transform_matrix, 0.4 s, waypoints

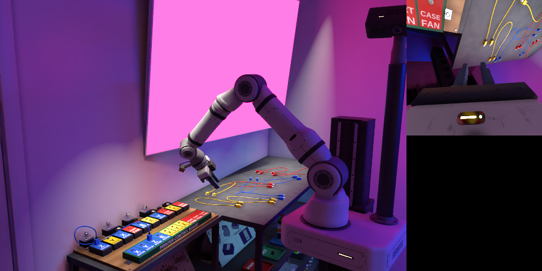R 14 -513 163, -61 17 -77, -70 -58 43, 28. Base. Camera 1233 469 654, -74 -65 -18, -66 75 0
matrix: 0.370 -0.697 -0.614 0.014 -0.798 -0.576 0.174 -0.513 -0.475 0.426 -0.770 0.163; gripper: 0.028
base: 0.000 0.000 0.000

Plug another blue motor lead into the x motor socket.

matrix: 0.277 -0.747 -0.605 -0.134 -0.672 -0.600 0.434 -0.492 -0.687 0.286 -0.668 0.161
